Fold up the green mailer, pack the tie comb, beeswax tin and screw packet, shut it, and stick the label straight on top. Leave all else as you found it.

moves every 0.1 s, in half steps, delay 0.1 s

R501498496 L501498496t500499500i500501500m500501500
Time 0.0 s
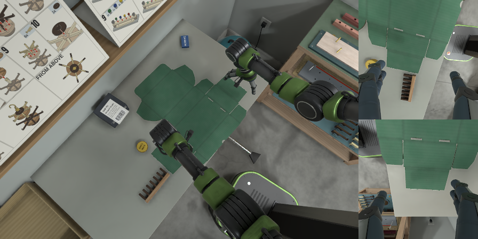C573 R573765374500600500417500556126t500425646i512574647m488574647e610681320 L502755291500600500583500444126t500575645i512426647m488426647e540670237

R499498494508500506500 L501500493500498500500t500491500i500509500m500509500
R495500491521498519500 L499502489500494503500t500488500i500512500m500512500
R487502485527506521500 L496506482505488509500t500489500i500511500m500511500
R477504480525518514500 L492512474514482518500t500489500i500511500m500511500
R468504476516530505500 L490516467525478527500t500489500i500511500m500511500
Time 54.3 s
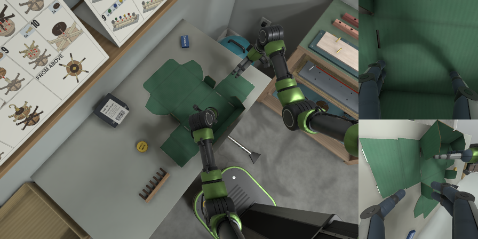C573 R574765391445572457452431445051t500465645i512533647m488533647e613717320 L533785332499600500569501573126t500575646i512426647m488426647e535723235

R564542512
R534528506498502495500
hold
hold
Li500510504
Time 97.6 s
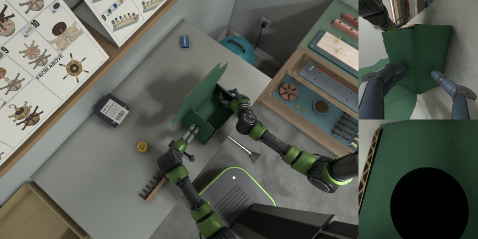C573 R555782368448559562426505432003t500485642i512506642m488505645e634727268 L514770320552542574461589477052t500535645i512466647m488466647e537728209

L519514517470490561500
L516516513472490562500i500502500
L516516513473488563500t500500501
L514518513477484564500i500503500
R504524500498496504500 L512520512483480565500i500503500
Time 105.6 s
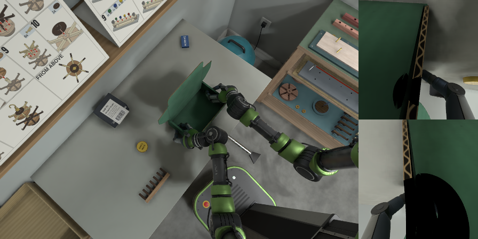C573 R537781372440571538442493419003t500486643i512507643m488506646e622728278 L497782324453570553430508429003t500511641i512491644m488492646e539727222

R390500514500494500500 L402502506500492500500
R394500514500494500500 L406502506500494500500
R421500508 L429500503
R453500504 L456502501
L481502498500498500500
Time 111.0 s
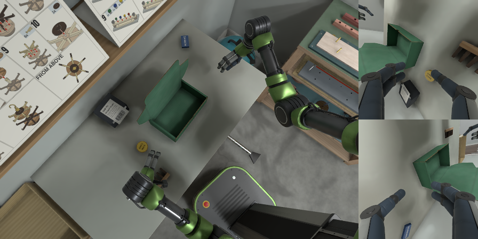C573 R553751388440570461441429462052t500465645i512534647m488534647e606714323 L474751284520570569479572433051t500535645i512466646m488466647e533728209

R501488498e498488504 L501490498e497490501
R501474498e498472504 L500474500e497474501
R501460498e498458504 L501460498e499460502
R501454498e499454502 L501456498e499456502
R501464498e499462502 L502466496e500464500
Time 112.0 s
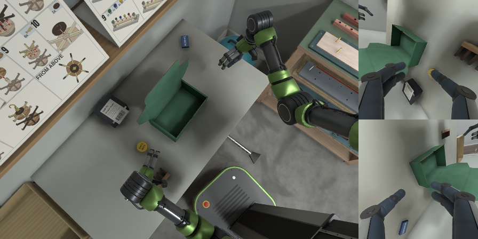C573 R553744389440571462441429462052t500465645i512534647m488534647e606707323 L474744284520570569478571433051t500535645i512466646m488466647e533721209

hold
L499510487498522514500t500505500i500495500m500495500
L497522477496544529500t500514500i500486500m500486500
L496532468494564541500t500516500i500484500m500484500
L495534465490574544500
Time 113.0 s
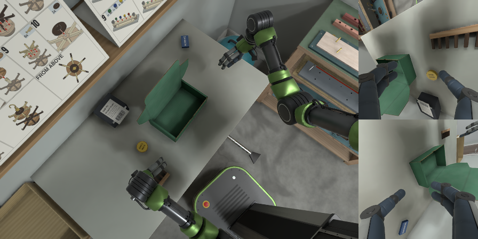C573 R553743389440571462441429462052t500465645i512534647m488534647e606707323 L473752276529584545422548460084t500551645i512450646m488450647e537721207

L496532468474576541500
L496530468471576538500
L496530468469576537500
L496528468468576534500
L495528470466576533500
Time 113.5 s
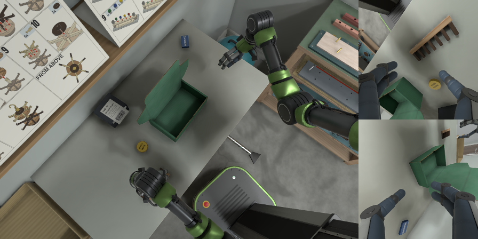C573 R553743389440571462441429462052t500465645i512534647m488534647e606707323 L472758269521596516402522500084t500551645i512450646m488450647e540721204

L497528471464576533500
L499528471463576532500
L499528471461576531500
L499526471461572529500
L500520478472554521500
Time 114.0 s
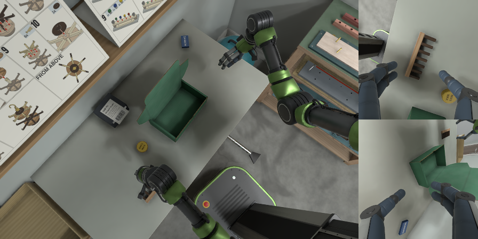C573 R553743389440571462441429462052t500465645i512534647m488534647e606707323 L471764263501599486411507545084t500551645i512450646m488450647e543721200

L499512487484532513500
hold
hold
hold
hold
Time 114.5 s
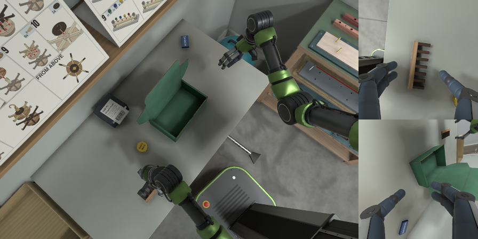C573 R553743389440571462441429462052t500465645i512534647m488534647e606707323 L471766261490597477420506560084t500551645i512450646m488450647e546720197

L500504496511494494500
L501510494522488490500
L499516493529484482500
L497518492530484480500
L496514494524488484500
L498508495
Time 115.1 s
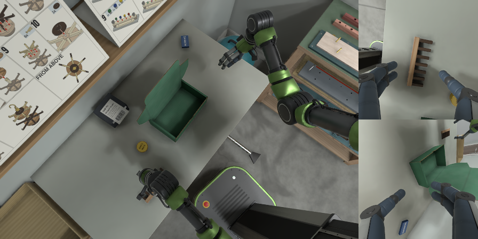C573 R553743389440571462441429462052t500465645i512534647m488534647e606707323 L471768261498599488417505555084t500551645i512450646m488450647e547720197

hold
hold
hold
hold
L502502501489506506500
L502506501479510513500
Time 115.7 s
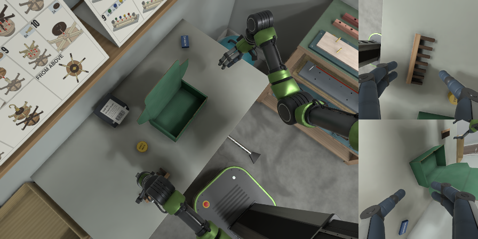C573 R553743389440571462441429462052t500465645i512534647m488534647e606707323 L471769261502600494415505553084t500551645i512450646m488450647e548720197

L504506502479512513500
L502504501
hold
hold
hold
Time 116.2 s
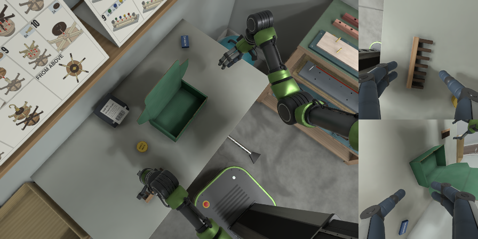C573 R553743389440571462441429462052t500465645i512534647m488534647e606707323 L471770261496599485418505557084t500551645i512450646m488450647e547720197

hold
hold
L503514499491506505500t500494500i500505500m500505500
L503532499483510510500
L503556499483512510500t500494500i500505500
L502570501489510506500t500495500i500505500m500505500
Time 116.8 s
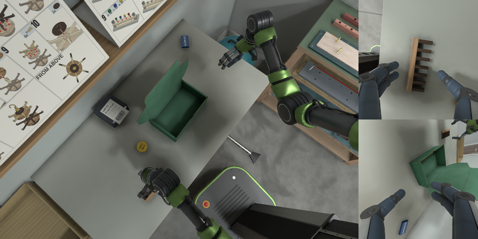C573 R553743389440571462441429462052t500465645i512534647m488534647e606707323 L471773261493598480420506559076t500547645i512454646m488454647e547720197

L501570498t500495500i500505500m500505500
L501560498t500495500i500505500m500505500
L501540498t500495500i500505500m500505500
Lt500495500i500505500m500505500
Lt500495500i500505500m500505500
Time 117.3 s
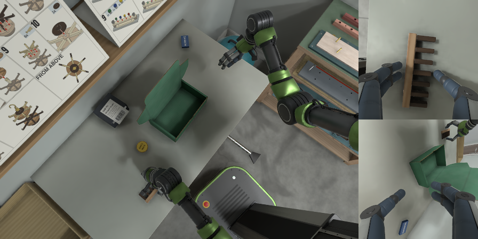C573 R553743389440571462441429462052t500465645i512534647m488534647e606707323 L471784261490597477422507562062t500539645i512461646m488460647e546720197

L501502498t500495500i500505500m500505500
Lt500495500i500505500m500505500
Lt500495500i500505500m500505500
Lt500500501i500501500m500501500
Lt500494499i500504499m500504499
Lt500487497i500509498m500509498
Lt500482496i500512498m500513498
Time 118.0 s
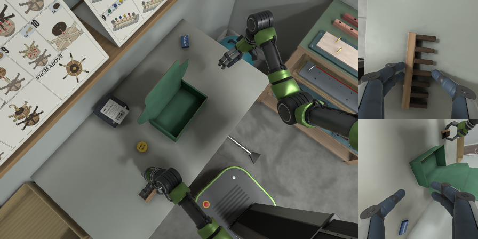C573 R554743389440571462441429462052t500465645i512534647m488534647e606707323 L471784261490597477422506562052t500535645i512466646m488466647e546720197

Li500512498m500513498
Lt500483496i500513498m500514497
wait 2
L505466513507494494500
L509434534515488491500
L515410572524482484500
L521410604528480481500t500486497i500512498m500513498
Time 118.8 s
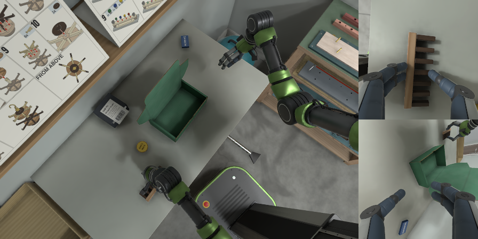C573 R553743389440571462441429462052t500465645i512534647m488534647e606707323 L472780264493598481420506559042t500529644i512470646m488470646e545720197

L527416631523484482500
L532426646517488485500
L535434652506496492500
L541442654499502497500
L547450655492506503500t500484496m500511498
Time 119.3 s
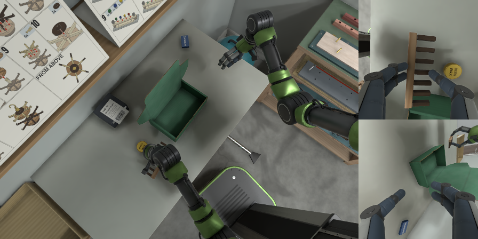C573 R553743389440571462441429462052t500465645i512534647m488534647e606707323 L477765289503600492416507553042t500530645i512471646m488471646e536721209

L555458656488510508500
L562466657486512512500
L566476656485512515500
L569492655485510515500
L567508650485510515500
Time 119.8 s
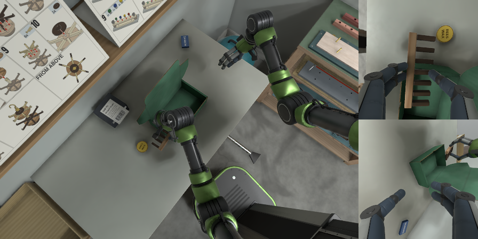C573 R553743389440571462441429462052t500465645i512534647m488534647e606707323 L487759319497598483419507558042t500529645i512471646m488470646e530716233

L555528627489506511500
L538542599493502506500
L522546561
L510544533
L505536515
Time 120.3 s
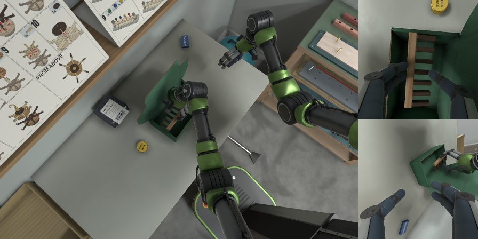C573 R554744389440571462441429462052t500465645i512534647m488534647e606707323 L496765340491597476420507559042t500529645i512471646m488470646e530705257

L500532504
L500526500
L501526498
L501526498
L501526498
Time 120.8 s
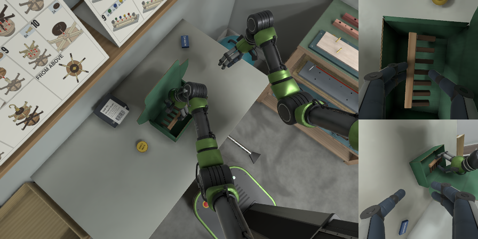C573 R554743389440571462441429462052t500465645i512534647m488534647e606707323 L496771342491597477420507559042t500529645i512471646m488470646e530703260

L499524497
L500524496
L500524496
L500524496
L500524496
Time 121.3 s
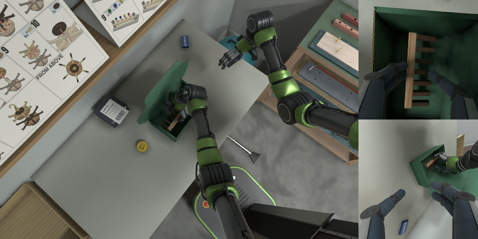C573 R554743389440571462441429462052t500465645i512534647m488534647e606707323 L496776342491597477420507559042t500529645i512471646m488470646e530702261

L499524497
L501524498
L499524497
L501524498
L500524496
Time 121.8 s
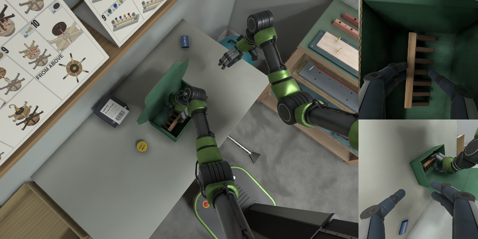C573 R554743389440571462441429462052t500465645i512534647m488534647e606707323 L496781342491597477420507559042t500529645i512471646m488470646e530700262

hold
hold
hold
hold
hold
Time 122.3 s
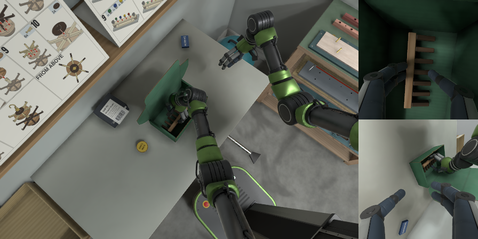C573 R554743388440570462441429462052t500465645i512534647m488534647e606707323 L496782342490597478420505559042t500529644i512470646m488470647e529699263

L499500497500500500500
hold
hold
hold
L500498496500500500500
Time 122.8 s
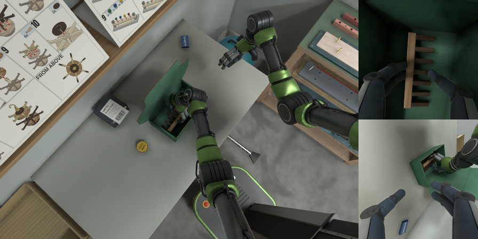C573 R554743389440571462441429462052t500465645i512534647m488534647e606707323 L496782342489597478420505559042t500528644i512470646m488469647e530700263

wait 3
Lt500490497i500509498m500509498
Lt500497500i500502500m500503500
Lt500501500i500499500m500499500
Lt500502500i500497500m500497500
Lt500504500i500496500m500496500
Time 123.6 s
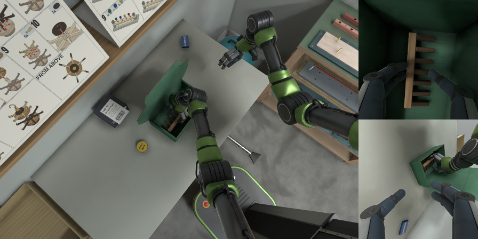C573 R554743389440570462441429462052t500465645i512534647m488534647e606707323 L496782342489597478420505559043t500529645i512469647m488468647e530700263

Lt500505500i500495500m500495500
Lt500509501i500494500m500495500
Lt500510501
Lt500509501
Lt500504500
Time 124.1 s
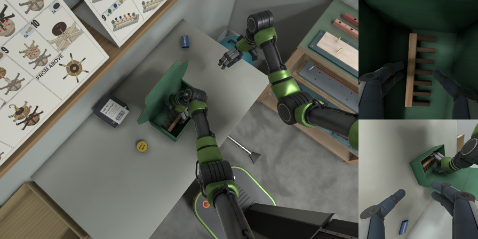C573 R554743389440570462441429462052t500465645i512534647m488534647e606707323 L496783342489597478420505559060t500539645i512463647m488463647e530700263

L501498498t500499500
hold
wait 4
L500498496499500497500
L498496495
hold
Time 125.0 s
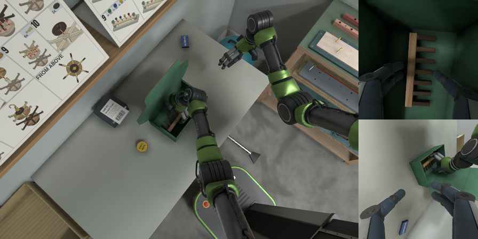C573 R554743389440571462441429462052t500465645i512534647m488534647e606707323 L496783342490597477420505559060t500540645i512462647m488462647e530700263

hold
hold
L500494496i500499500m500499500
L502468496t500509500i500490500m500490500
L502438494t500510500i500489500m500489500
L502408494
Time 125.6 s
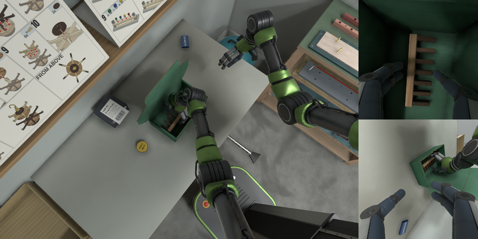C573 R554743389440570462441429462052t500465645i512534647m488534647e606707323 L495782342490597477420506559065t500542645i512460647m488460647e529700263

L499394487503496499500
L488396458513482495500
L473410419527464492500
L453432385536448491500
L436452364539440490500
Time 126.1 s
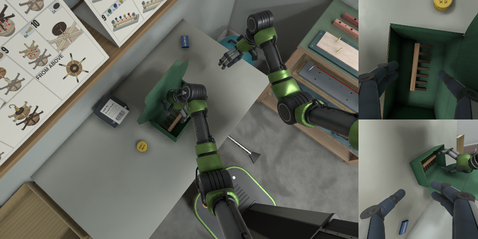C573 R554744389440570461441429462052t500465645i512534647m488534647e606707323 L494764338493598482416504554081t500550645i512452647m488452647e530707253

L415474362536438491500
L399492370531438494500
L382512389524442495500
L370526408518444494500
L360538430513450495500
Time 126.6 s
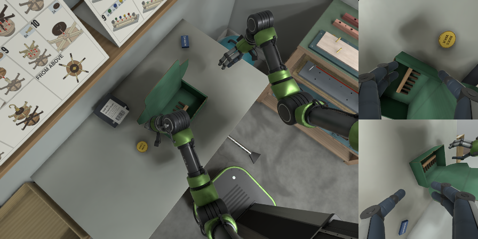C573 R553743388440570462441429462052t500465645i512534647m488534647e606707323 L479759315501600504402501518081t500550645i512451647m488451647e529717230

L363544444509456495500
L396536463505470498500
L438522478503482499500
L474508489
hold
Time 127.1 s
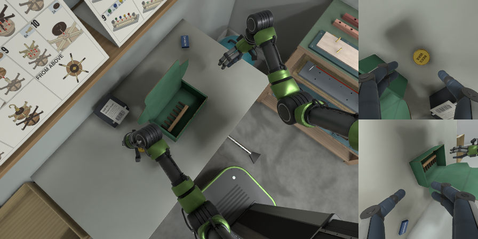C573 R553743389440571462441429462052t500465645i512534647m488534647e606707323 L456766305503599511400504492081t500550645i512451647m488451647e522716229

hold
hold
hold
hold
hold
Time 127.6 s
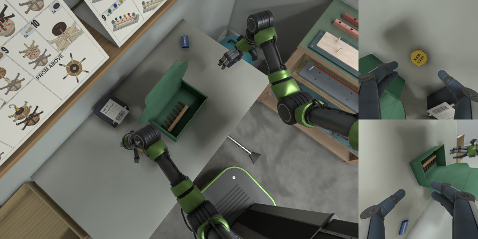C573 R553743389440571462441429462052t500465645i512534647m488534647e606707323 L455766305502599511400503491081t500550645i512451647m488451647e522716229

L500500500
hold
hold
L501498498
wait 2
L503532499t500495500i500505500m500504500
L502564501
L502588501t500495500i500505500m500504500
L503590499t500495500i500505500m500504500
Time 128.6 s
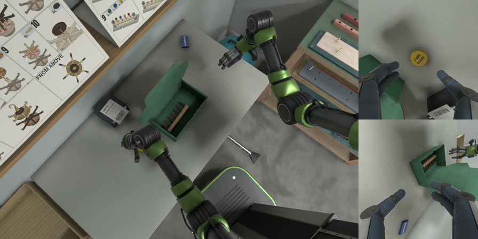C573 R553743389440571462441429462052t500465645i512534647m488534647e606707323 L456770305502599511400503491075t500546645i512455646m488454647e522716230

L501578498t500495500i500505500m500504500
L502560496t500495500i500505500m500504500
L501538498t500495500i500505500m500505500
Lt500495500i500505500m500505500
Lt500495500i500505500m500505500
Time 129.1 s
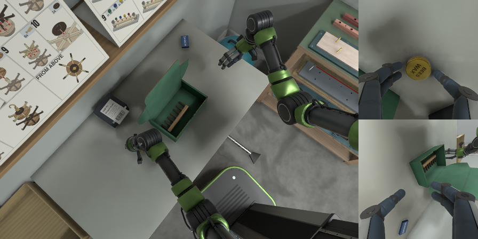C573 R553743389440571462441429462052t500465645i512534647m488534647e606707323 L456784305503599511400503491062t500539645i512461647m488459647e521715230

Lt500495500i500505500m500505500
Lt500495500i500505500m500505500
Lt500495500i500505500m500506500
Lt500499500i500501500m500506500
Lt500501500i500499500m500506500
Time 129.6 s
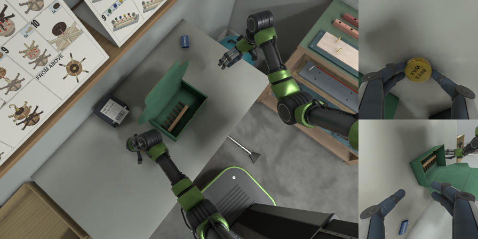C573 R553743389440571462441429462052t500465645i512534647m488534647e606707323 L456785305502599511400503491049t500533646i512467647m488467647e521715231

Lt500499500i500501500m500501500
Lt500492499i500506499m500504499
Lt500485497i500511498m500509498
Lt500482495i500513497m500513496
Li500513497
Lt500483495i500515497m500514496
Lt500484496m500514497
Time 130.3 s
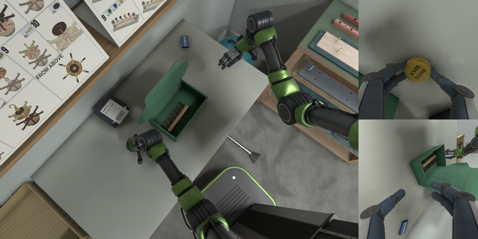C573 R553743389440571462441429462052t500465645i512534647m488534647e606707323 L456785305502599511400503491045t500531645i512468646m488470646e521715231

hold
L503492499
L513458501497500501500
L527418507497502503500
L556386517494508504500
L585376530494518504500
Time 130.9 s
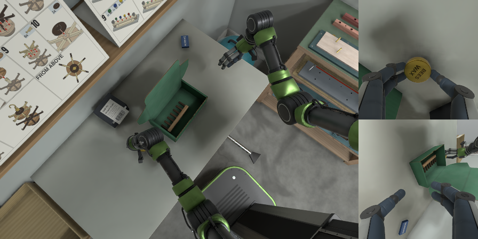C573 R553743389440571462441429462052t500465645i512534647m488534647e606707323 L458778306502599510400502491045t500531645i512468646m488470647e522716230

L610384542492532503500
L625400558493548506500
L631426580493564506500
L631450597495576507500
L624478613497582507500
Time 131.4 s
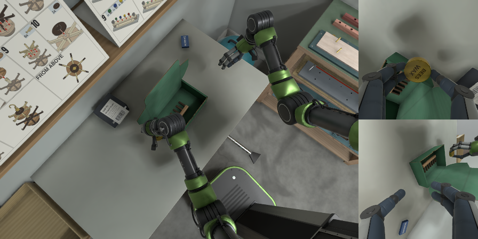C573 R554743389440571462441429462052t500465645i512534647m488534647e606707323 L478759316499600505402499517045t500531645i512468646m488470647e528717230

L616500625499584506500
L609520633502580505500
L601530641504574500500
L594538642504564495500
L585542643503554488500
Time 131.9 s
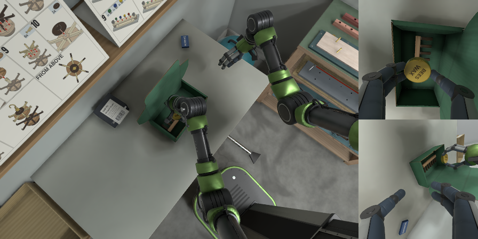C573 R554743389440571462441429462052t500465645i512534647m488534647e606707323 L500760341498600505423496564045t500531645i512468647m488470647e532713240

L570550632501538483500
L556556613500524480500
L536568574
L519576538500504489500
L506584511
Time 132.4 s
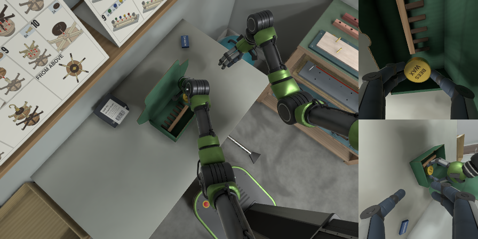C573 R554744389440571462441429462052t500465645i512534647m488534647e606707323 L512771363508600503439503579045t500531645i512468647m488470647e531701261

L500584500
L500562496
hold
L500514496
hold
